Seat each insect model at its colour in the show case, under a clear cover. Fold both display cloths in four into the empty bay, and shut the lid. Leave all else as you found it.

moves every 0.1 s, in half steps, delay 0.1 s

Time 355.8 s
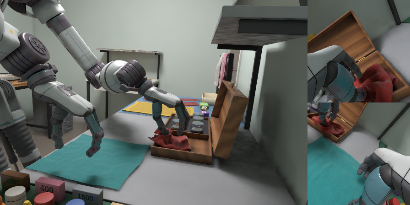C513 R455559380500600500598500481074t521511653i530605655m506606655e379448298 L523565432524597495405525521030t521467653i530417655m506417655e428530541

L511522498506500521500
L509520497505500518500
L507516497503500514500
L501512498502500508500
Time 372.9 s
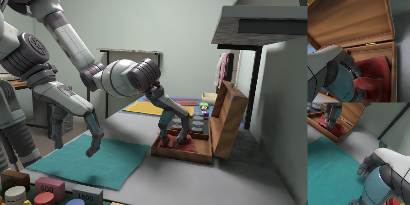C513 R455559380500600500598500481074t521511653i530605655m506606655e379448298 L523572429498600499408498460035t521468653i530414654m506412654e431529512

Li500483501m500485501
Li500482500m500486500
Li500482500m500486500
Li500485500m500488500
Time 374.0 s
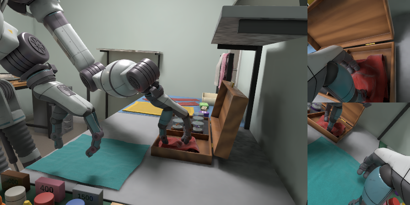C513 R455559380500600500598500481074t521511653i530605655m506606655e379448298 L523571429499600499408499460060t522468653i529389655m506387654e431530512

hold
Li500495500
Li501492499
hold
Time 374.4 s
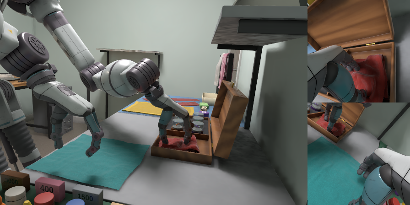C513 R455559380500600500598500481074t521511653i530605655m506606655e379448298 L523571429499600499408499461066t522468653i529388656m506375655e431530512

hold
Li500494500
hold
Li500493499
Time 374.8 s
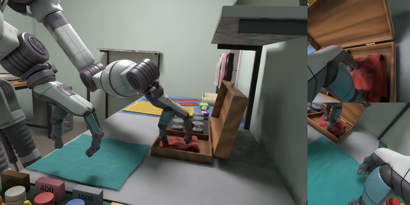C513 R455559380500600500598500481074t521511653i530605655m506606655e379448298 L523572429499600499408499460069t522468653i529382656m506375654e431530512

Li500493498
hold
hold
hold
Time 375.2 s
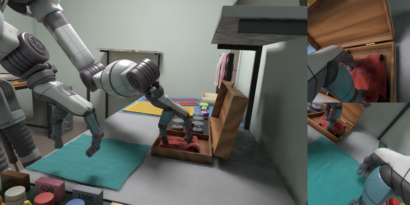C513 R455559380500600500598500481074t521511653i530605655m506606655e379448298 L523572429499600499408499461072t522468653i529376655m506375654e431530512

hold
L501500503
L501490503
L501474503e511492505
L502460501e516488505
L499454502
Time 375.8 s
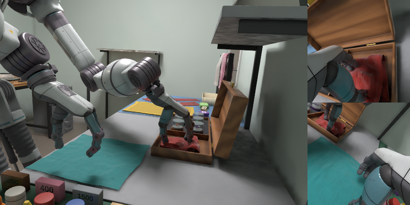C513 R455559380500600500598500481074t521511653i530605655m506606655e379448298 L523570429498600499408498460073t522468653i529375655m506375654e432529512

L494456501499504502500
L484462506500514500500
L473472511501524498500
L467478514501528498500
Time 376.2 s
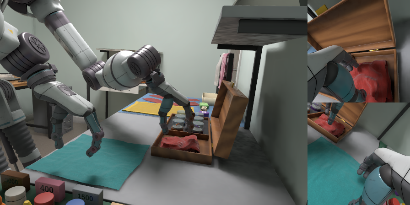C513 R455559380500600500598500481074t521511653i530605655m506606655e378448298 L522560429498600499407498464073t522468653i529375654m506375654e434528514

L467476514500530500500
L467478514500530500500
L467480514500530500500e497498555
L467480514500530500500e499496557
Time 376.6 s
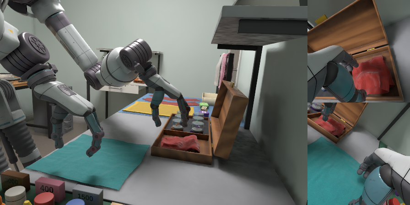C513 R455559380500600500598500481074t521511653i530605655m506606655e378448298 L515556432499600500401499483073t522468653i529375654m506375654e432529525

L468476515500528500500
L467480514500528500500
L470480513500526500500
L477484509500522500500
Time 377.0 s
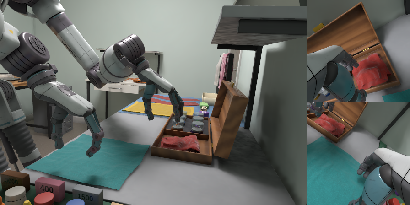C513 R455559380500600500598500481074t521511653i530605655m506606655e378448298 L508551435500600500400500504073t522468653i529375654m506375654e432528535

L484490506499514502500
L492496504499508502500
hold
hold
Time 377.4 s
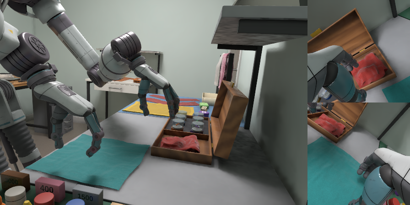C513 R455559380500600500598500481074t521511653i530605655m506606655e378448298 L505549437500600500401500515073t522468653i529375654m506375654e431528540

hold
Rt500501500i500499500m500498500 L493502496t500520500i500504500m500504500
R501500498 L484504495500502500500i500508500m500507500
R502502497 L472508488500504500500i500510500m500510500
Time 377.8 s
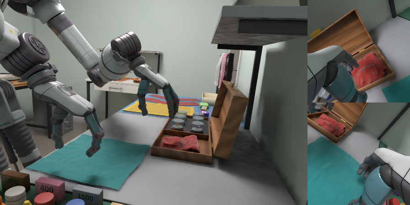C513 R455559380500600500598500481073t521511653i530605655m506605655e378448298 L504549436500600500401500515081t522478654i529378655m506377654e431528540

R504502498 L464508488500506500500i500509500m500510500
R504502498 L458510484500506500500i500509500m500510500e489508505
R505500496 L457510486500508500500i500505500m500510500
R503500495 L455512485500508500500i501505500m500505500
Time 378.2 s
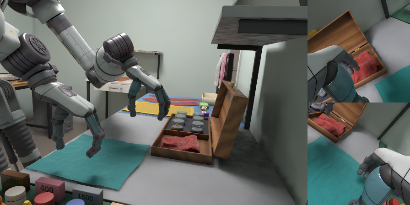C513 R456560380500600500598500481072t521511653i530605655m506604655e379448298 L497551433500600500402500519077t521488653i529390655m506390654e429530541

R503502495 L455510485499508502500i501505500m500504500
R503502495502498501500 L453510484499508502500t500494500m500501500
R505502496 L455512485500506500500t500501500i500501500m500501500
R505504496 L457518486502504501500t500502500i500501500m500501500
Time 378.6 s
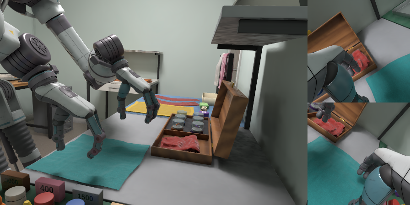C513 R457560379500600500598500482072t521511653i530605655m506604655e378448298 L488553430500600500403500525070t522485653i530395655m506395654e426532541

R507508497 L461524486t500503500
R507510497 L464528488
R508512498 L463530487499502502500e482512502
R508512496 L462530489
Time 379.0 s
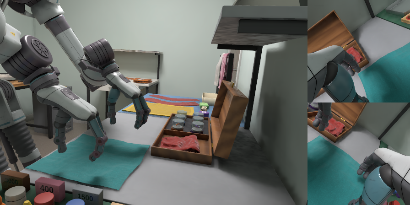C513 R458561378500600501598501482072t521511653i530605655m506604655e379448298 L480558428499600500403499526072t521488653i530396655m506396654e422535540

R508512496499500502500 L466530490
R505518496 L471534490
R503526499 L478538493
R503534499 L488542497
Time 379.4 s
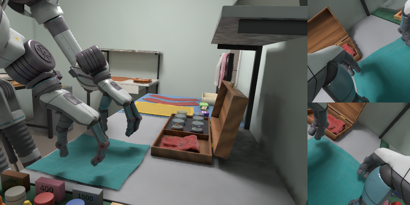C513 R459564378499600500598501482072t521511653i530605655m506604655e381449298 L473564426499600500404499527072t521488653i530396655m506396654e418537540

R502538501e524510507 L496542499
R500532500 L500536500
R500522500 L502524501
R500512500 L502512501
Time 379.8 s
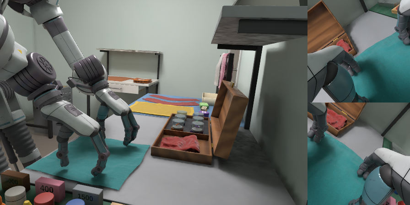C513 R459571378499600500598501482072t521511653i530605655m506604655e385451300 L472571425499600500404499527072t521488653i530396655m506396654e414539541

R500504500
hold
L500500500
hold
L500502500
R498502499
R498506499 L500504500
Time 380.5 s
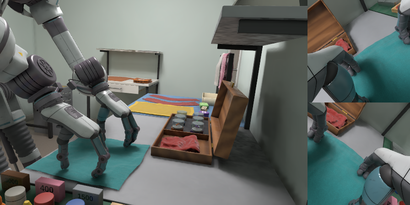C513 R460572378499600500598501482072t521511653i530605655m506604655e385452300 L472573425499600500404499527072t521488653i530396655m506396654e413539541

R500508500 L500506500e504498501
R502508501 L500508500e503498502
R500506500 L500506500e502498501
R500506500m500501500 L500506500
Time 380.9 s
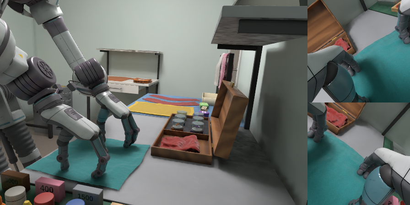C513 R460573378499600500598501482072t521511653i530604655m506603654e386452300 L472574425499600500404499527072t521488653i530396655m506396654e414539542

hold
hold
hold
Rt500504500i500497500m500497500 Lt500497500i500504500m500503501
Rt500505500i500495500m500495500 Lt500495500i500505500m500505501
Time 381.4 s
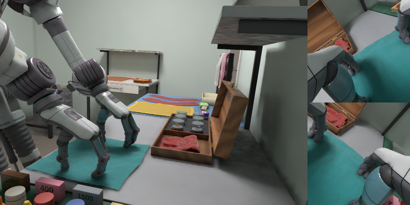C513 R460573378500600500598500482072t521512653i530604655m506604654e386452300 L472574425500600500404500527072t521488653i530396655m506396654e414539542

Rt500505500 Li500505500m500505500
Rt500504500i500495500m500495500 Lt500496500i500505500m500505500
Rt500504500m500496500 Lt500496500i500505500m500505500
Rt500504500i500495500m500496500 Li500505500m500505500
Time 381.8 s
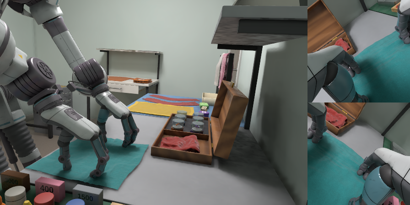C513 R460573378500600500598500482062t522517653i529602655m506598654e386452300 L472574425500600500404500527061t522483653i530402655m506401654e414539542

Rt500504500m500496500 Lt500496500i500505500m500504500
Rt500503500i500495500m500496500 Lt500496500i500505500m500504500
Rt500503500m500496500 Lt500496500i500505500m500504500
Rt500504500i500495500m500496500 Lt500496500i500505500m500504500
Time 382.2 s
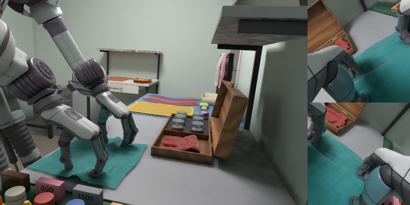C513 R460573378500600500598500482054t522522653i529600655m506593654e386452300 L472574425500600499404500527052t522479653i530407655m506407654e414539542

Rm500496500 Lt500495500i500505500m500504500
Rt500504500i501495500m500496500 Lt500495500i500505500m500504501
Rt500504500m500496500 Lt500495500i500505500m500504501
Ri500495500m500496500 Lt500495500i500506500m500505500
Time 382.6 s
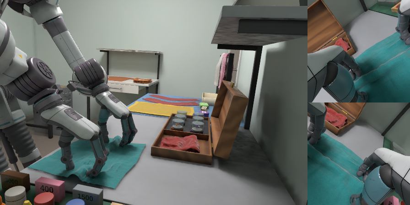C513 R460573378500600500598500482046t522526653i530597655m506588654e386452300 L472574425499600499404500527042t522474654i530412655m506412655e414539542

Rt499504500i500495500m500496500 Lt500495500i500506500m499505500
Rt499504500i500495500m500496500 Lt500495500i500506500m499505500
Rt500504500i500495500m500496500 Lt500494500i500506500m500505500
Rt500504500i500495500m500496500 Lt500494500i500506500m500505500
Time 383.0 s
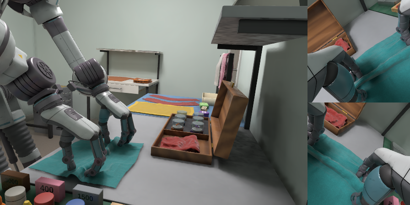C513 R460573378500600500598500482037t521530653i530594655m506583654e386452300 L472574425499600499404499527030t522469654i530419655m505418655e414539542

Rt500504500i500495500m500496500 Lt500494500i500506500m500505500
Rt500504500i500494500m500496500 Lt500494500i500506500m500505500
Rt500504500i500494500m500496500 Lt500494500i500506500m500505500
Rt500504500i500494500m500496501 Lt500493500i500507500m500505500
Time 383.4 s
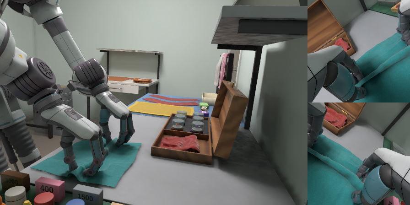C513 R460573378500600500598500482028t522535653i530590655m506578654e386452300 L472574425499600499404499527017t522463654i530426655m506425655e414539542

Rt500504500i500494500m500496501 Lt500493499i500507499m500505500
Rt500505500i500493500m500495500 Lt500492499i500507499m500505500
Rt500505500i500493500m500494500 Lt500493500i500506500m500505500
Rt500505500i500493500m500494500 Lt500493500i500506500m500505500
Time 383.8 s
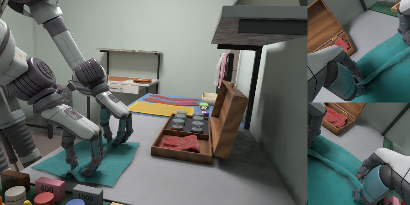C513 R460573378500600500598500482017t522540653i530584655m506572655e386452300 L472574425499600500404499527005t521458654i530433655m506431655e414539542

Rt500505500i500492500m500494500 Lt500498499i500506499m500506500
Rt500505500i500492499m500494499 Lm500506500
Rt500505500i500492499m500494499 Lt500492498i499504499m500501499
Rt500505500i500493500m500495500 Lt500487497i499505498
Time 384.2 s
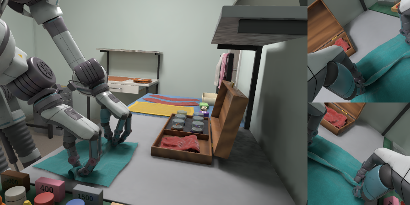C513 R460573378500600500598500482002t522546654i530575655m506564655e386452300 L472574425499600500404499527000t522457654i530438655m506438655e414539542

Rt500505500i500495500 Lt501485497i499506498m500500499
Rt499506500i500494500
Rt499507499i500493499
Rt499503499i500493499 Lt501487496i500509497m501502499
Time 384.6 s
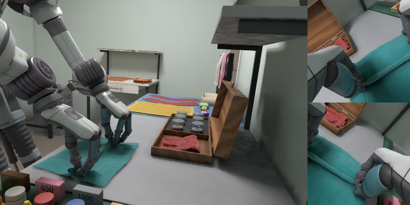C513 R460573378499600500598501482000t522549655i530569656m506562655e386452300 L472574425499600500404499527000t521454654i530436655m506437654e414539541

Rt500505498i500496499m500498499
Rt500510497i499494498m500497498 Lm500502499
Rt500514496i499493497m500496498
hold
Ri500492497
Rm501496498
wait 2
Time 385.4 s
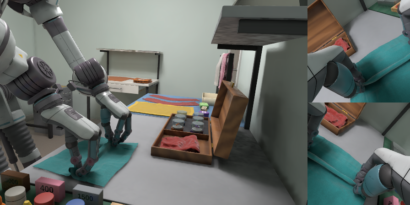C513 R460573378499600500598501482000t522550654i530568655m506562655e386452300 L472574425499600500404499527000t521454654i531437655m506437654e414539541

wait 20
R498502499t501516494i499489496m501494497 L501500498t501483495i499511496m501503499
R498496499t501518494i499488496 L501494498t502481494i499513495m501504498
R500484500 L501484498
R502474501 L500474500i498513495
R499468502 L499468502
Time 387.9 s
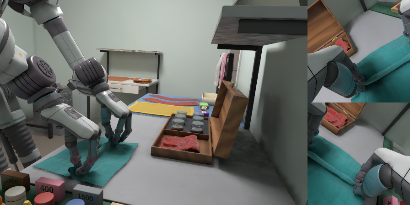C513 R460572378499600500598501482000t522550654i530568656m506562655e385452300 L472572425499600500404499527000t521453654i531436655m506438654e414539541

R500468500i499488495 L500468500
R504468501 L504468498t502482494
R508470498501500498500 L507468497501500498500
R511470498499500497500 L508470496e518492495
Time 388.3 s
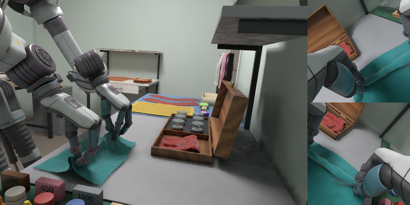C513 R460565378499600500598501482000t522550654i530568656m506562655e382449299 L473566425499600500404499527000t521453654i530436655m506438654e416538540

R511470498499500497500 L508470496499500497500e518490495
R512470501499500497500 L508470498
R510470499499500497500 L508470498499500497500
R510470499499500497500 L507470497499500497500
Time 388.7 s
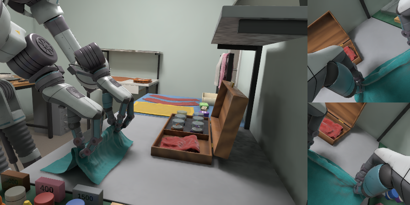C513 R462559377501600500598499482000t522550654i530568655m506562655e380447298 L474559424501600499404501527000t521453654i530436655m506438654e419537539

R511470498 L508470496
R514470497499500497500 L509470497499500497500
R514472497499500497500 L514470497499500497500
R517474497499500497500 L517474497499500497500
